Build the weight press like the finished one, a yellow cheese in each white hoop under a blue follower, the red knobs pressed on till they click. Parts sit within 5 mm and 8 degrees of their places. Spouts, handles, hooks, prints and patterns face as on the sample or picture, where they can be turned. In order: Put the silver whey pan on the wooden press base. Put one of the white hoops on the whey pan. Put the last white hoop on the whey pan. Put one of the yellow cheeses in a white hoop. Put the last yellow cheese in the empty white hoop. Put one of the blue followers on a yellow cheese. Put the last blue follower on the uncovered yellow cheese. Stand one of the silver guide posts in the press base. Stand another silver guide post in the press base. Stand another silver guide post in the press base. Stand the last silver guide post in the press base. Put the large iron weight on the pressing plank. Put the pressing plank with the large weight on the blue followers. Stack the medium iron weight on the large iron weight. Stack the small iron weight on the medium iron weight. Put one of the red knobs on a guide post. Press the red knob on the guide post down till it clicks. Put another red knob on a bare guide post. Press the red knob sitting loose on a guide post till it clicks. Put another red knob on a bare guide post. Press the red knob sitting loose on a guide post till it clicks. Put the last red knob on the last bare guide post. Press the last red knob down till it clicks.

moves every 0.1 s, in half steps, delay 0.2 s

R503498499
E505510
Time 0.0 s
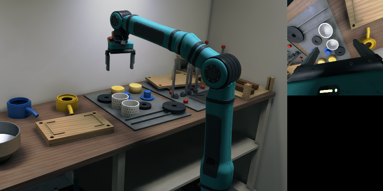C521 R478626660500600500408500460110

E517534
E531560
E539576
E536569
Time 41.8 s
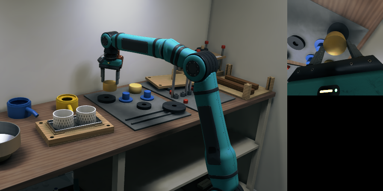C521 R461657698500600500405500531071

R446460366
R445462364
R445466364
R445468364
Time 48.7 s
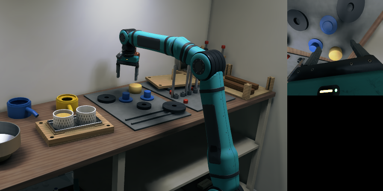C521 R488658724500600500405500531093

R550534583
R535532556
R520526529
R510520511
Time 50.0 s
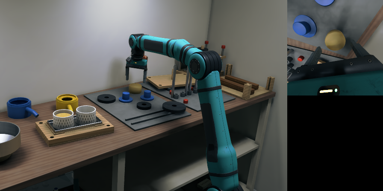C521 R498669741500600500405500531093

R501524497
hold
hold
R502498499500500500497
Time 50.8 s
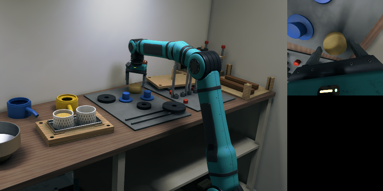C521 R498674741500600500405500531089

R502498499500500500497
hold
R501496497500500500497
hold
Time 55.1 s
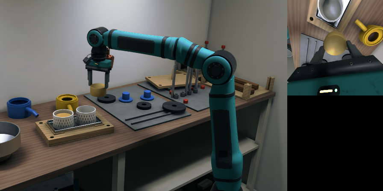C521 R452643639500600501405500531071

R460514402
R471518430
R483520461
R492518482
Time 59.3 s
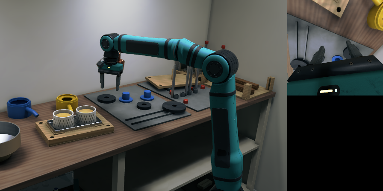C521 R469654672500600499405500531070

R564530626502500499497
R561536617
R555542604502500499497
R542544579
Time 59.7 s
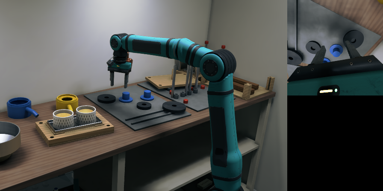C521 R479659692500600499405500531064

R528540554
R517530528
R508522512
R505514503
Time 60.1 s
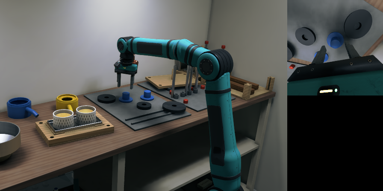C521 R485666704500600499405500531061

hold
R502500499
hold
hold
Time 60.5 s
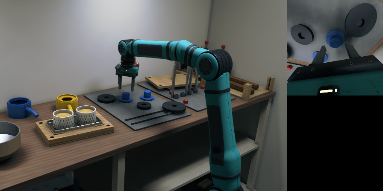C521 R485668705500600500405500531061

R502520499
R502542499
R502554499
R502548499
R502530499
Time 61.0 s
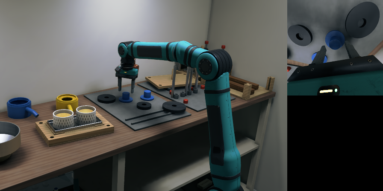C521 R485673706500600500405500531061

hold
hold
R502500499501500502474
hold
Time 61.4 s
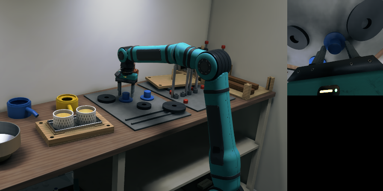C521 R485678706500600500405500531061

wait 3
R504498499502500499495
hold
hold
R504498499500500500500
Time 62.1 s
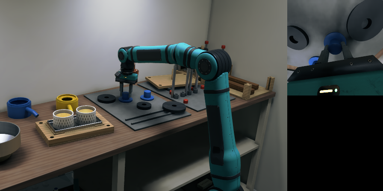C521 R485678706500600500405500531038

hold
hold
R496470489
R488444477
R468424447
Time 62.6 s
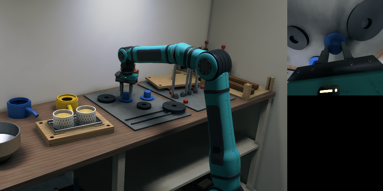C521 R485677705500600500405500531038

R451422419
R438430398
R430438388
R428444382
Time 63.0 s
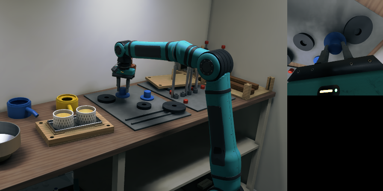C521 R478666695500600501405500531038

R428448380
R425452379
R424456377
R424460375
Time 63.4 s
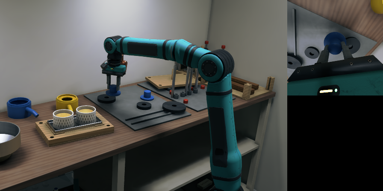C521 R467658677500600501405500531038

R424462375
R424466375
R424468375
R424470375
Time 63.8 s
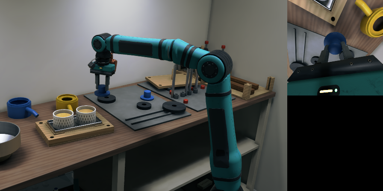C521 R454652657500600501405500531038

R423472374
R421476374
R421478374
R421482374
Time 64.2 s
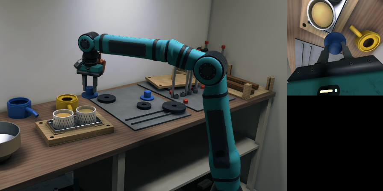C521 R441648638500600501405500531038

R423488374
R425496379
R432504387
R446514412
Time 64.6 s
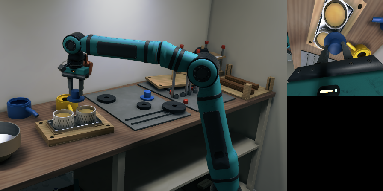C521 R429646618500600501405500531038

R463520438
R482520464
R492518482
R499510492
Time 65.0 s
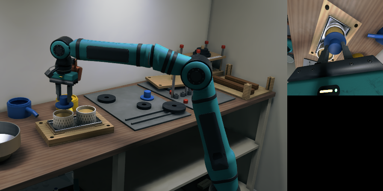C521 R421649607500600500405500531038

R501504497
hold
hold
hold
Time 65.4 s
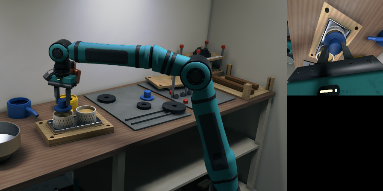C521 R421651606500600500405500531038

R504514499
R504532499
R504538499
R504534499
R504526499
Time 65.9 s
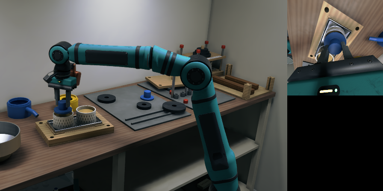C521 R421655606500600500405500531038

R504522499
hold
R501506497
hold
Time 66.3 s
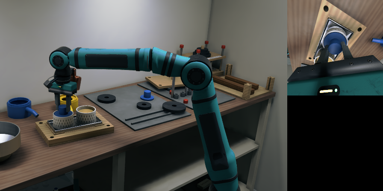C521 R421659606500600500405500531038

hold
R502500499500500500517
hold
hold
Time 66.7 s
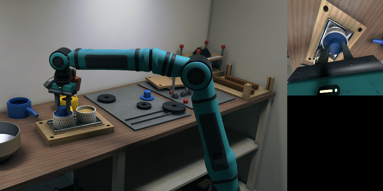C521 R421660606500600500405500531053

R504496499
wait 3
R503466501
R507438508
R521420537
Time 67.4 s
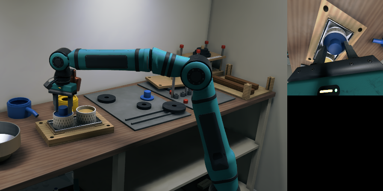C521 R421660606500600500405500531055

R535424571
R552442601
R562464619
R568480625
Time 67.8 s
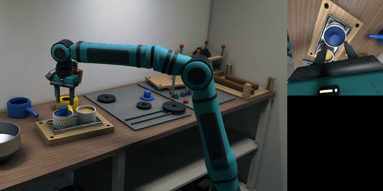C521 R424649612500600500405500531055

R573488628
R577492627
R579496626
R582498623
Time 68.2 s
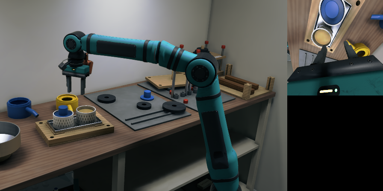C521 R434646632500600500405500531055

R586502622502500499503
R589504618
R591506618
R594508615
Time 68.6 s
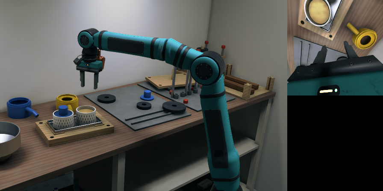C521 R447646652500600500405500531058

R598508613
R601508610
R602512608
R603514605
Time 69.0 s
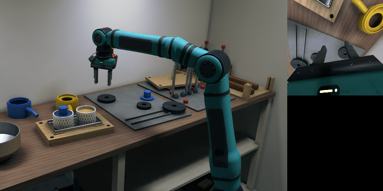C521 R461648670500600500405500531058

R605516603
R610518599
R611520597
R614522593
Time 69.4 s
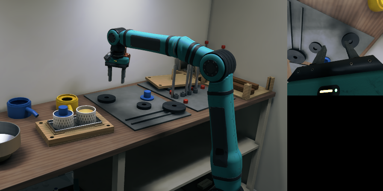C521 R477651687500600500405500531058

R616524591
R617528588
R616532585
R611540576
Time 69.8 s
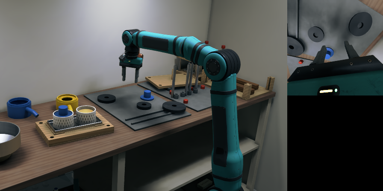C521 R495654702500600500405500531058

R599546567
R572550548
R545548528
R521538512
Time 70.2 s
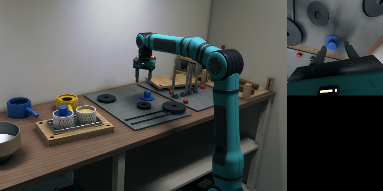C521 R511661714499600500405500531058

R509528503
hold
hold
R501502497
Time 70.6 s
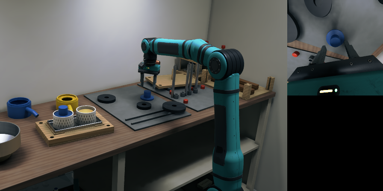C521 R515667717500600500405500531058

hold
hold
hold
R500520500
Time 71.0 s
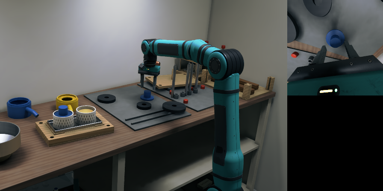C521 R515668717500600500405500531058

R500542500
R500554500
R499548498
R501532497
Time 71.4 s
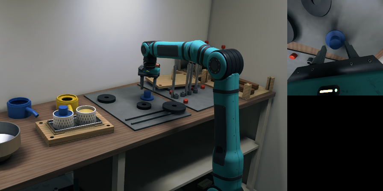C521 R515673717500600500405500531058

hold
hold
R501500497500500500477
R501498497
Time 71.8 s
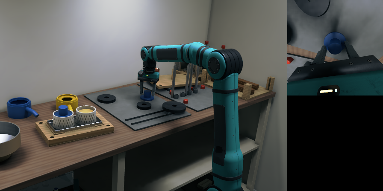C521 R515678717500600500405500531058

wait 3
R502496499500500500495
hold
hold
R494470489
R486444475
R464424448
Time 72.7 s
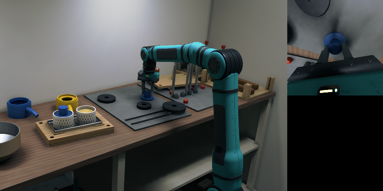C521 R515678717500600500405500531038

R446422423
R430430401
R422438391
R419444386
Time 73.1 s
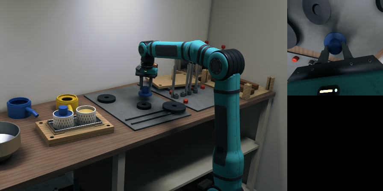C521 R509667709500600501405500531038

R416450384
R416454382
R415458380
R417460380
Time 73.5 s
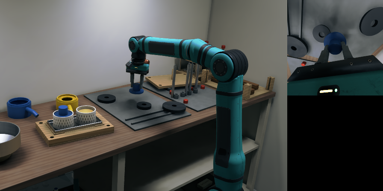C521 R496659691500600501405500531038

R415464380
R414466378
R414468378
R414470379
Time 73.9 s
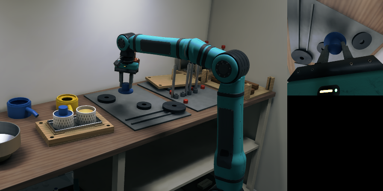C521 R482653672501600501405500531038

R414472378
R414476377
R412478377
R412484377
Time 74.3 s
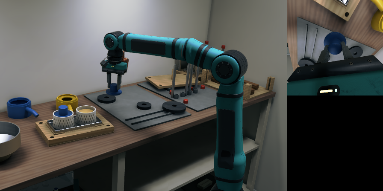C521 R468648653500600501405500531038

R412488377
R418498382
R422506391
R438516413
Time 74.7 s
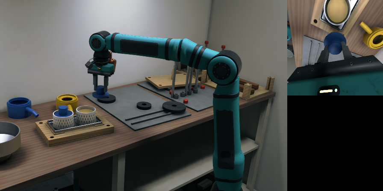C521 R454646634500600501405500531038

R456522436
R478522463
R490518482
R498512494
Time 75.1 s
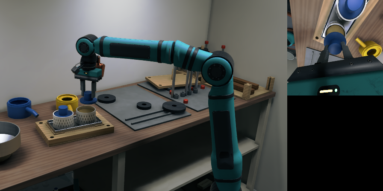C521 R444649621500600501405500531038

hold
hold
hold
hold
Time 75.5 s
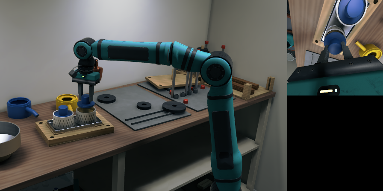C521 R444651620500600500405500531038

R504514499
R503530497
R503538497
R502534499
R502528499
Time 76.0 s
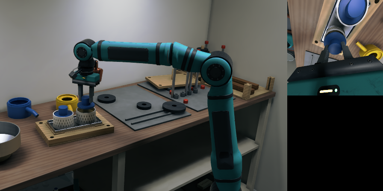C521 R444654620500600500405500531038

R502522499
R502514499
hold
hold
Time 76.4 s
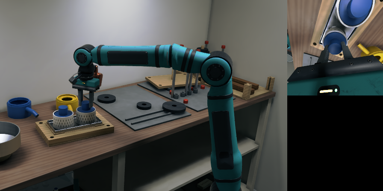C521 R444659620500600500405500531038

hold
R504500499500500500517
hold
hold
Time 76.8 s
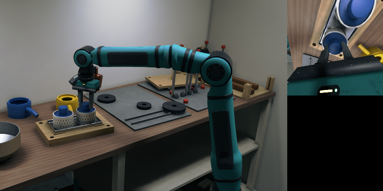C521 R444660620500600500405500531040

hold
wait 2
R503466503
R504436513
R514416544
